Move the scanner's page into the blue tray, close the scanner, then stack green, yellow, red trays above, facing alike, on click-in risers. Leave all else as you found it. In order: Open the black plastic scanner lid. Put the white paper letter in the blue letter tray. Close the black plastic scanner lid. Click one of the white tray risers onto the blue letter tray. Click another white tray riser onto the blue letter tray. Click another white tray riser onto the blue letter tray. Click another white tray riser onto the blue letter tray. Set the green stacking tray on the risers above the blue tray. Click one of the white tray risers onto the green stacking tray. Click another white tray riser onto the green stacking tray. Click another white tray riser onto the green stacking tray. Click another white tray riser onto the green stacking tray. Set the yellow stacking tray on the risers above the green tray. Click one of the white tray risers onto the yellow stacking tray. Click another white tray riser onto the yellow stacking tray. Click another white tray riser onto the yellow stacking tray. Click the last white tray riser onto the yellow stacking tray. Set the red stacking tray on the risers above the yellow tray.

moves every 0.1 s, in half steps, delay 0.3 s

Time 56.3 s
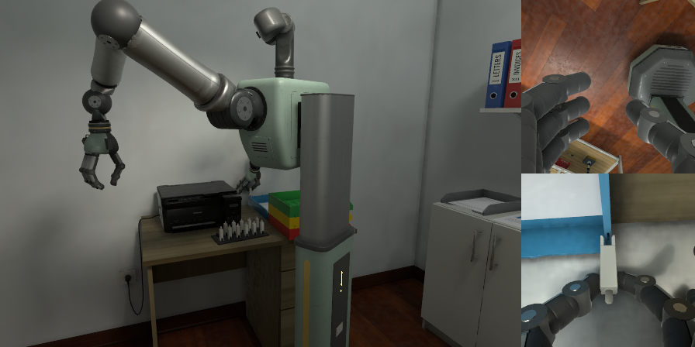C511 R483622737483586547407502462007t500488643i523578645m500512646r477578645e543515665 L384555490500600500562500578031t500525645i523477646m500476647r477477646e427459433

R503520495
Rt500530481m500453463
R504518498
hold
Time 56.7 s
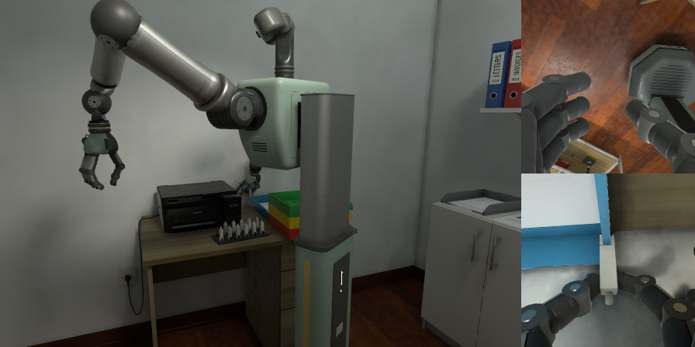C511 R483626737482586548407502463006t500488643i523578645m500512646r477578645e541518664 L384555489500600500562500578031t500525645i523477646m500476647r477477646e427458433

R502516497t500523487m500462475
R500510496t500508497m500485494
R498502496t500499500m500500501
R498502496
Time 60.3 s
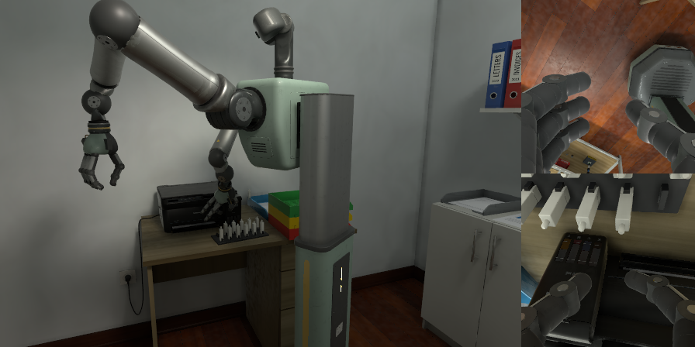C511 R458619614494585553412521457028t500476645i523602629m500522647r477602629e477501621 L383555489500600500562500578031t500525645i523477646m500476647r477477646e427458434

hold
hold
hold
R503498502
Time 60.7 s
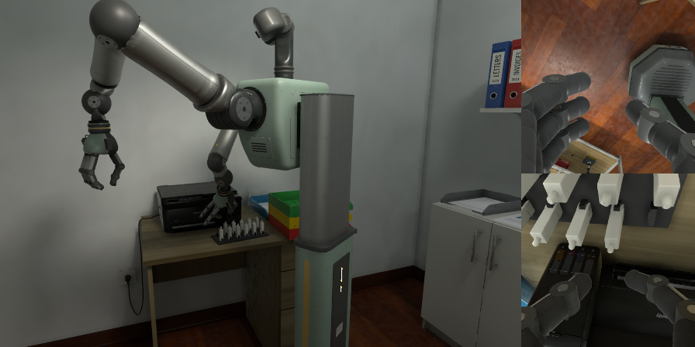C511 R458621612494585553412521457028t500476645i523602629m500522647r477602629e475505618 L383555489500600500562500578031t500525645i523477646m500476647r477477646e427458434

hold
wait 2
R503518499t500501500m500499500
R503538499t500505499i500498502m500492498r500498502
R503542499t500501500i500501500m500499500r500501500
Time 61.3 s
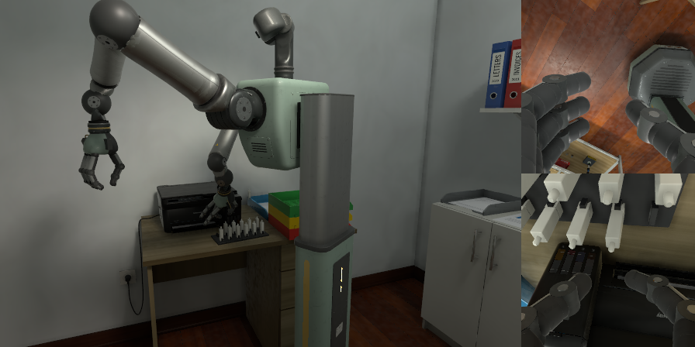C511 R458621612494585553412520457028t500476645i523602629m500522647r477602629e475505619 L383555489500600500562500579031t500525645i523477646m500476647r477477646e427458434

R502538501500498500500t500505499i500499501m500493498r500499501
R504534500t500499501i500501499m500502501r500501500e497522489
R506526501
R504514500i500503497
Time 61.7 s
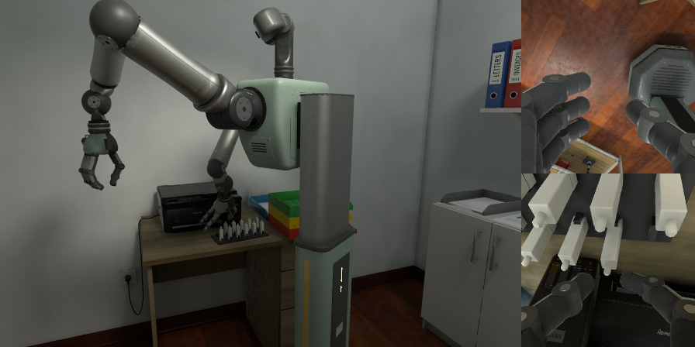C511 R458627612494585553412521457022t500479644i523602630m500518646r477602629e475510617 L383555489500600500562500578031t500525645i523477646m500476647r477477646e427458434

Rt500499500
hold
hold
Rt500504500i500502498m500497500
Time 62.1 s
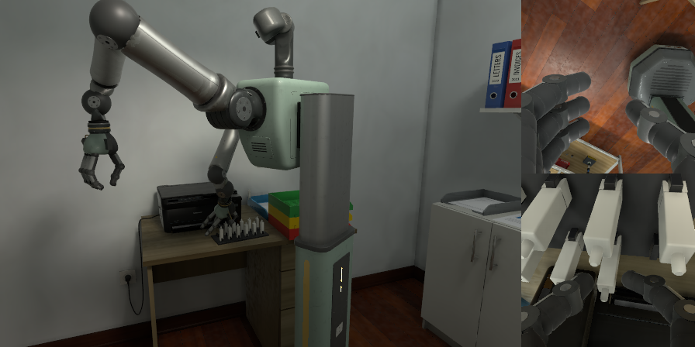C511 R458633612494585553412521457024t500478645i523600631m500520646r477602629e475514616 L383555489500600500562500579031t500525645i523477646m500476647r477477646e427458434

Rt500505500m500495500
Rt500505500
Rt500505500m500495500
Rt500505500i500503497m500495500
Rt500505500m500495500
Rt500506498m500491497r500499501
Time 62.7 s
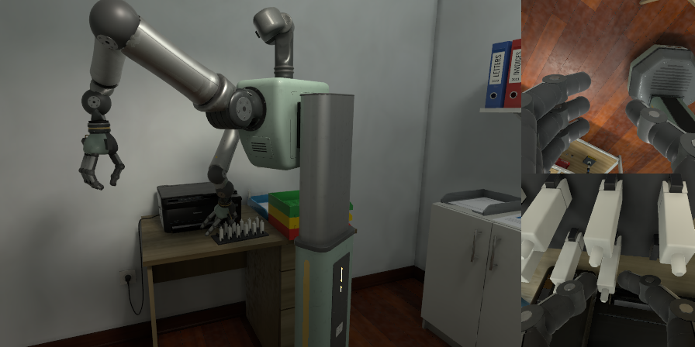C511 R458633612494585553412521457016t500482645i523599632m500516647r477603629e475514616 L383555489500600500562500578031t500525645i523477646m500476647r477477646e427458434

Rt500518491i500501499m500472485r500496504
Rt500529482i500498502m500457469r500494505
Rt500532479i500495504m500454463r500494505
R503484502t500532480i500494504m500453464r500494505
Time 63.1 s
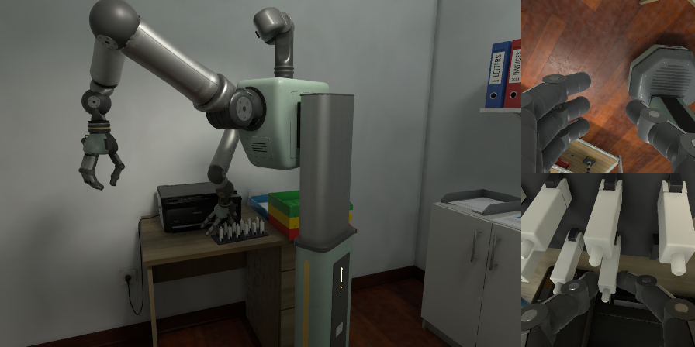C511 R458633612494585553412521457011t500485645i523599632m500514647r477603629e475514616 L383555489500600500562500578031t500525645i523477646m500476647r477477646e427458434

R503460502t500531481i500494504r500494505
R507434504t500530481i500494504m500453464r500493505
R509414508i500493504
R514406520i500493504m500453463e512418523
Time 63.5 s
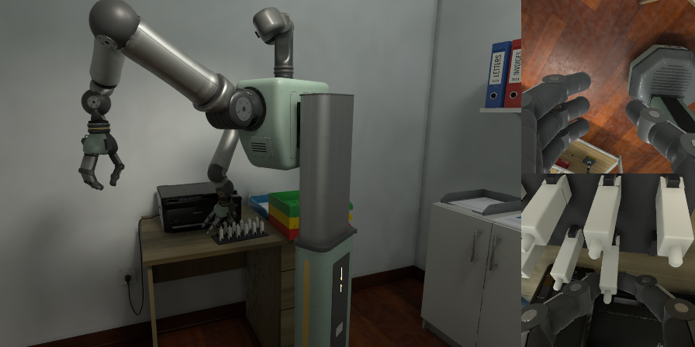C511 R458631612493585553412520456007t500488643i523593637m500512646r477596635e475513616 L383555489500600500562500579031t500525645i523477646m500476647r477477646e427458434

R519404534500502500500t500529482i500494503r500495503e517396519
R529410549i500494503r500495503e532398532
R537420561499502502500e550416550
R541426568i500495502r500496502e564426560
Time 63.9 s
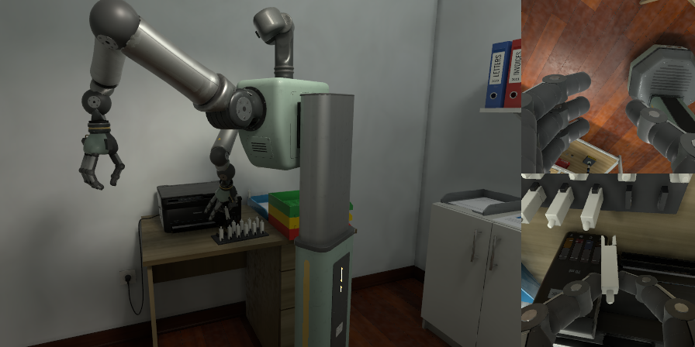C511 R459615614493585553412520456007t500488643i523586641m500513646r477589639e477499621 L383555489500600500562500578031t500525645i523477646m500476647r477477646e427458434

R543428573499502502500e575430562
R545442577499502502500e584444563
R549464584499502502500r500497501e594472573
R553484591501502503500e603494578
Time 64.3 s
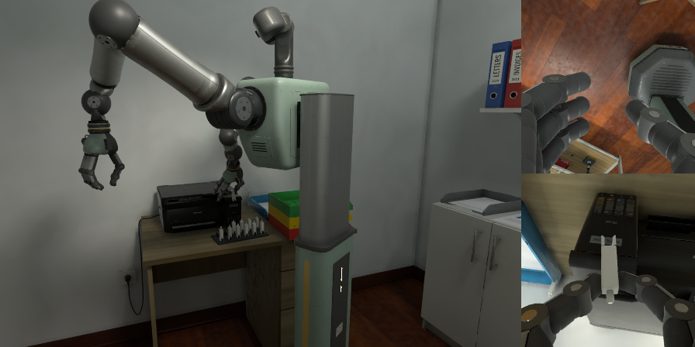C511 R467595628493585552412519457007t500488643i523579644m500513646r477584643e487479631 L383555489500600500562500578031t500525645i523477646m500476647r477477646e426458434

R554500594501502503500t500529483m500453462r500497501e608508577
R554510594499502502500r500497501e623536578
R552512593500502504500e645558577
R555516592e659570565
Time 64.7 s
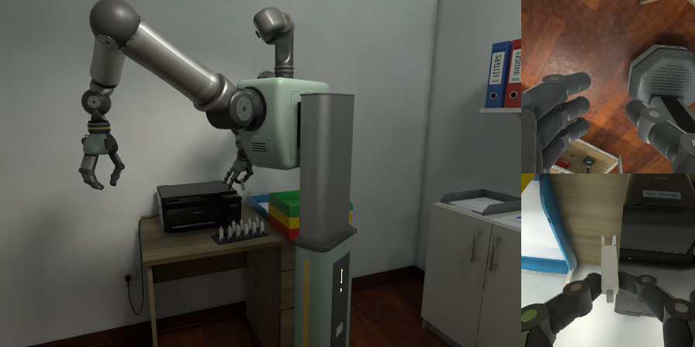C511 R477589647492585551411517458007t500488643i523578645m500513646r477580644e507472647 L383555489500600500562500579031t500525645i523477646m500476647r477477646e427458434

R556516595501500503500e659576544
R554516594501502503500e653578524
R553518591500502504500e643572504
R553522591e622558492
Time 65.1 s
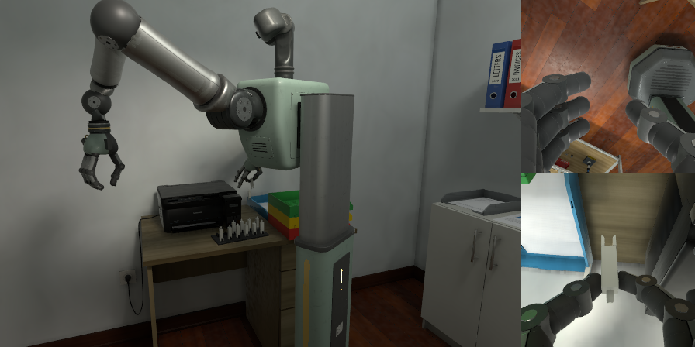C511 R488592667490586551410514459007t500488643i523578645m500513646r477578645e537483662 L383555489500600500562500579031t500525645i523477646m500476647r477477646e427459433

R552522593499500502500e603546481
R550522589498500503500e583532481
R552524590500502504500
R553522591
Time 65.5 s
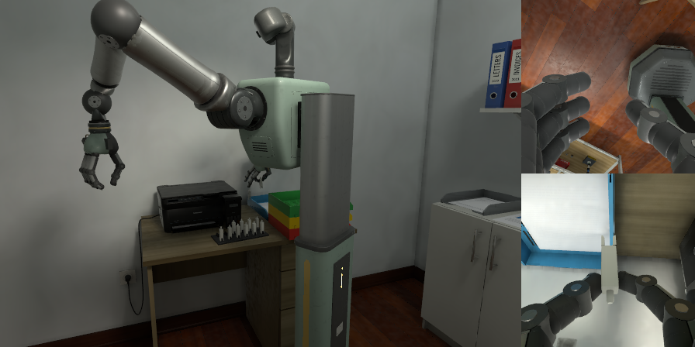C511 R499596685490586550409513460007t500488643i523578645m500513646r477578645e568498665 L384555489500600500562500579031t500525645i523477646m500476647r477477646e427458433

R551522587500500504500
R552522590
R552522590500500504500
R550524589
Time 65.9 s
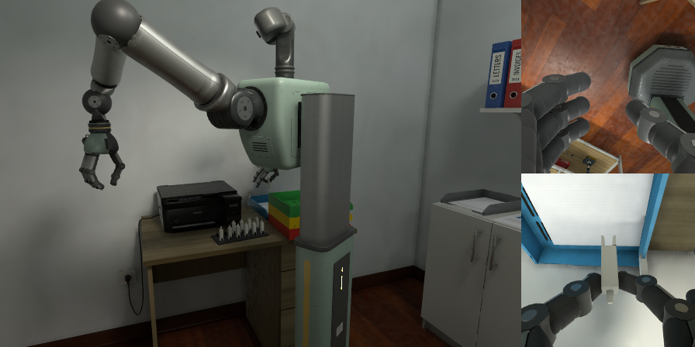C511 R511602707488586549409510461007t500488643i523578645m500513646r477578645e583503661 L384555490500600500562500579031t500525645i523477646m500476647r477477646e426458434

R552524590499502502500
R549522586498502503500
R549522586
R551522587501502503500t500528484m500452461
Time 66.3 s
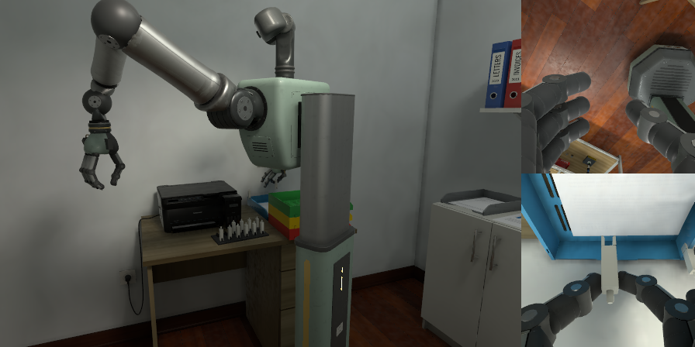C511 R522608727487586549408508461007t500488643i523578645m500513646r477578645e587505659 L384555490500600500562500578031t500525645i523477646m500476647r477477646e426458434

R549522586500502504500
R548522581
R538516566
R527510546
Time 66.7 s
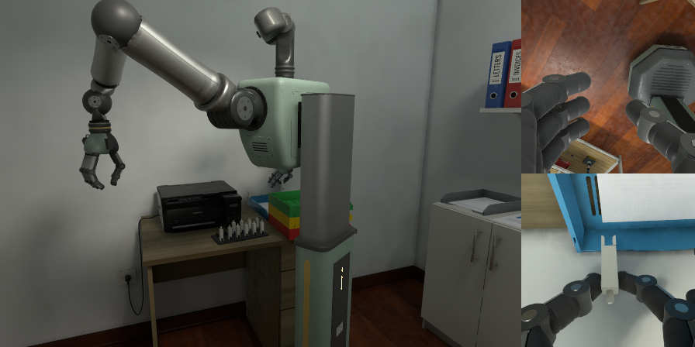C511 R532613744486587548408506462007t500488643i523578645m500512646r477578645e582508661 L384555490500600500562500578031t500525645i523477646m500476647r477477646e426458434

R512502519
hold
hold
hold
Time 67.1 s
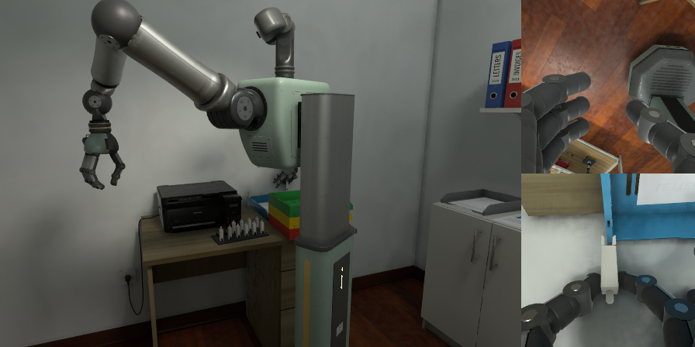C511 R540617760484587547407504462007t500488643i523578645m500512646r477578645e572514663 L384555490500600500562500578031t500525645i523477646m500476647r477477646e427458434

hold
R501498498499500502500
R500498496
hold
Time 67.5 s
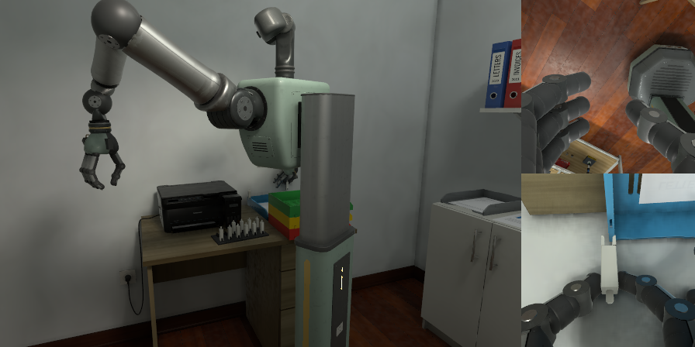C511 R541617760485586548407504463007t500488643i523578645m500512646r477578645e571514663 L384555490500600500562500578031t500525645i523477646m500476647r477477646e427458434

hold
hold
hold
R498514499
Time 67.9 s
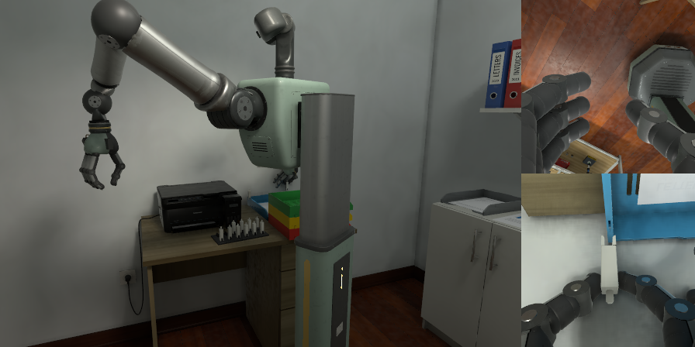C511 R540617759484587547407503463007t500488643i523578645m500512646r477578645e572514663 L384555490500600500562500579031t500525645i523477646m500476647r477477646e426458434

R498528499499500502500
R498530499
R499522497
R499520497
R500522496
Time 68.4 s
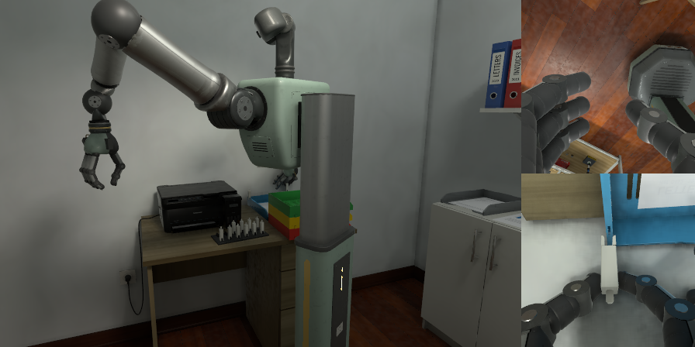C511 R540620760484587547407503463007t500488643i523578645m500512646r477578645e570517663 L384555490500600500562500579031t500525645i523477646m500476647r477477646e427458434

R502524497m500452460
R501524498
R500524496
R500524496498500499500t500530481m500454464
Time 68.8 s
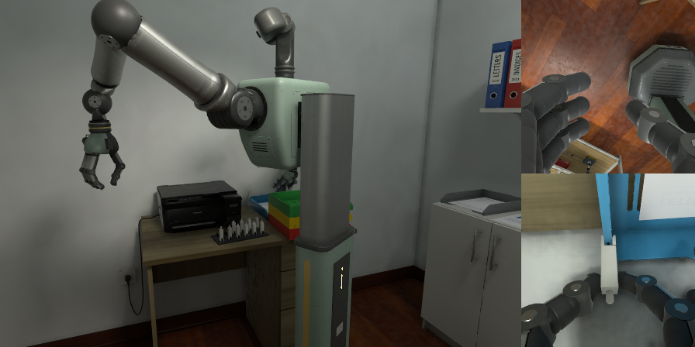C511 R540626760483587547407503463007t500488643i523578645m500512646r477578645e567521663 L384555490500600500562500578031t500525645i523477646m500476647r477477646e427458434

hold
hold
R503508495
R503492495
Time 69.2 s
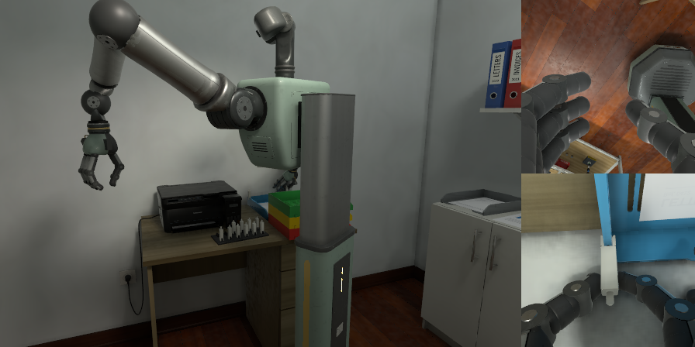C511 R540626760483586548407503463006t500488643i523578645m500512646r477578645e565523663 L383555489500600500562500578031t500525645i523477646m500476647r477477646e426458434

R502482497
R504476493
R506482490e511482502
R504498489e497494501
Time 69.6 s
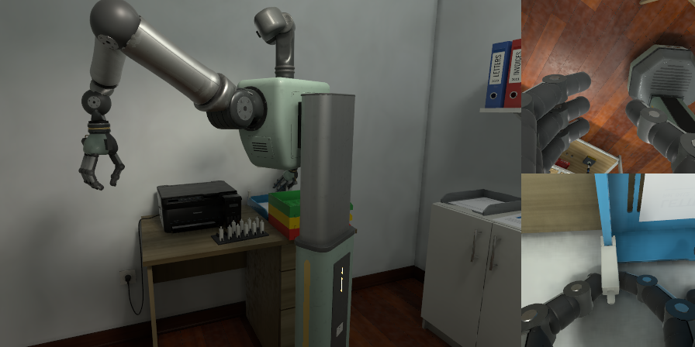C511 R540625759483586548407502463006t500489642i523578645m500513646r477578645e567521663 L383555489500600500562500578031t500525645i523477646m500476647r477477646e426458434

R500512493
R499522497
R499526497
R499524497
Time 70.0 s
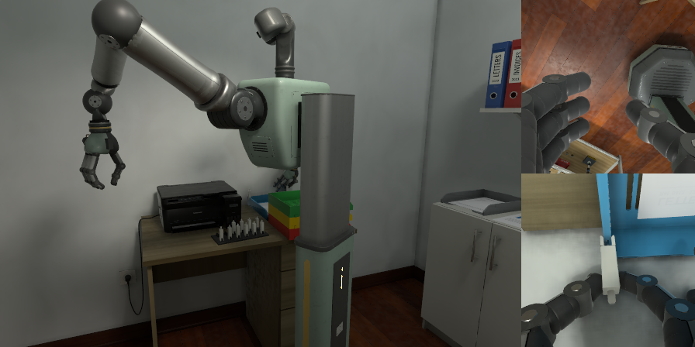C511 R541623758483587547407502463006t500489642i523578645m500513646r477578645e569518663 L384555489500600500562500579031t500525645i523477646m500476647r477477646e427458434

R500522496
hold
hold
hold
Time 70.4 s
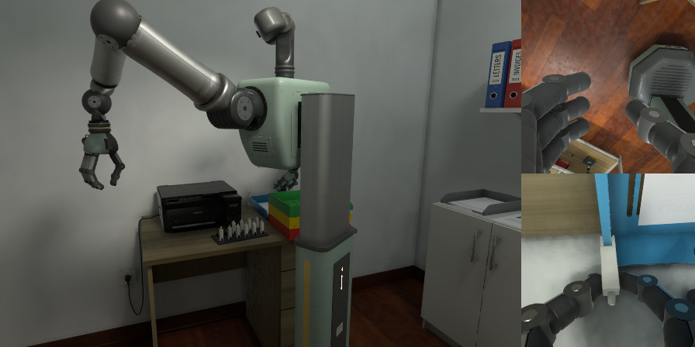C511 R541626758483586548407502463006t500489642i523578645m500513646r477578645e568520663 L383555489500600500562500578031t500525645i523477646m500476647r477477646e426458434

R502526497
R501528498
R499528497
hold
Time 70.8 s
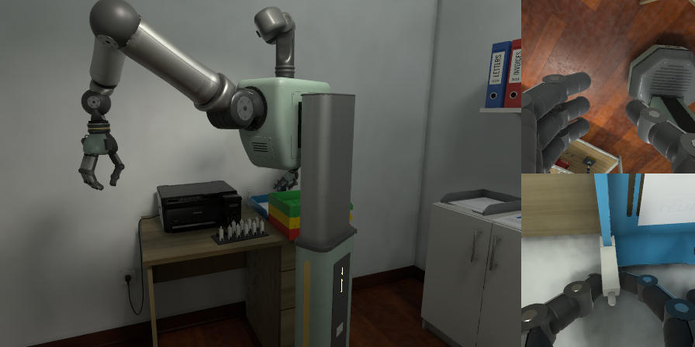C511 R541626758483586548407502463006t500489642i523578645m500513646r477578645e567521663 L383555489500600500562500578031t500525645i523477646m500476647r477477646e426458434

hold
R499532497
R499536497
hold
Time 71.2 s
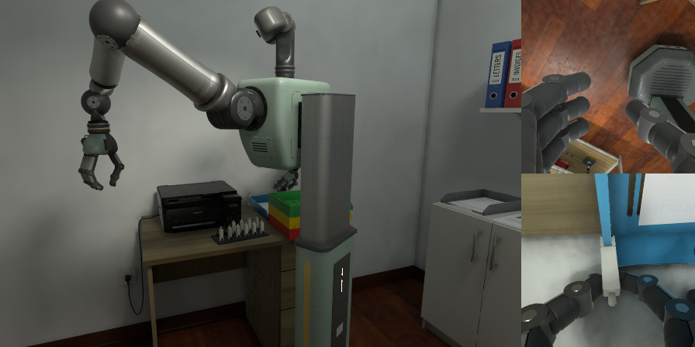C511 R541626758483586549407502463006t500490642i523578645m500513646r477578645e567521663 L383555489500600500562500578031t500525645i523477646m500476647r477477646e426458434

hold
hold
R500540496
R499542495
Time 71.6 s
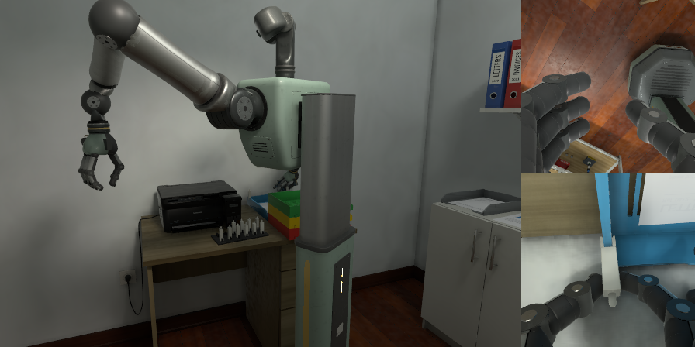C511 R541626758483586549407502463006t500490642i523578645m500513646r477578645e566522663 L383555488500600500562500578031t500525645i523477646m500476647r477477646e426458434

R499542495
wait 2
R498528496
R498514496
R499500497
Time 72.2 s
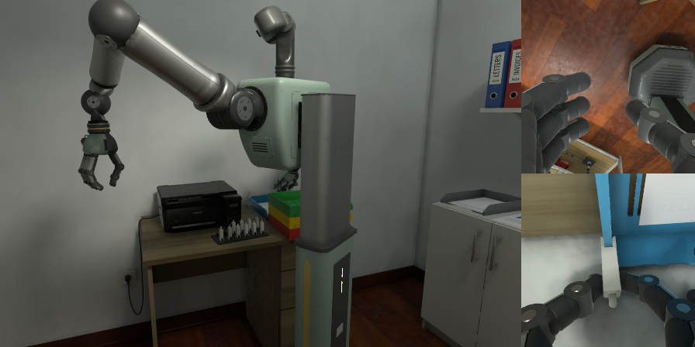C511 R541626758482585549407502463006t500490641i523578645m500514645r477578645e566523663 L384555488500600500562500578031t500525645i523477646m500476647r477477646e426458434

R499486497
R501472498
R501460498
R497458501
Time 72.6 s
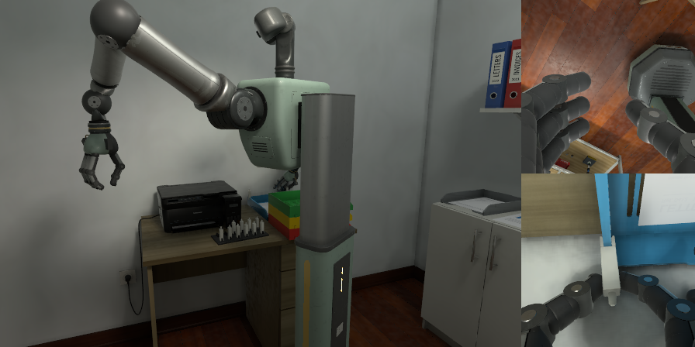C511 R541626758483586547407502463006t500489642i523578645m500513645r477578645e568520663 L383555490500600500562500578031t500525645i523477646m500476647r477477646e426458434

R495464504
R495478504
hold
hold
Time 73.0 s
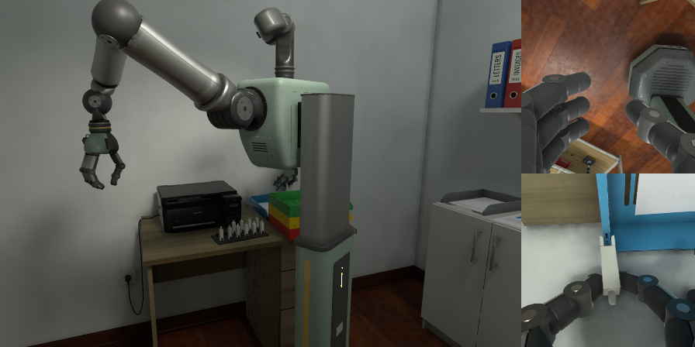C511 R540620759483587547407502463006t500489642i523578645m500513646r477578645e571516663 L384555490500600500562500579031t500525645i523477646m500476647r477477646e427458434

hold
hold
hold
hold
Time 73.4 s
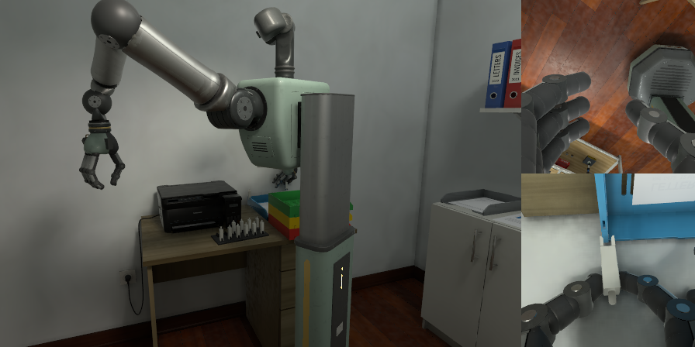C511 R539617759483587547407502463006t500489642i523578645m500513646r477578645e571515663 L383555490500600500562500579031t500525645i523477646m500476647r477477646e427458434

R502498497
hold
hold
hold
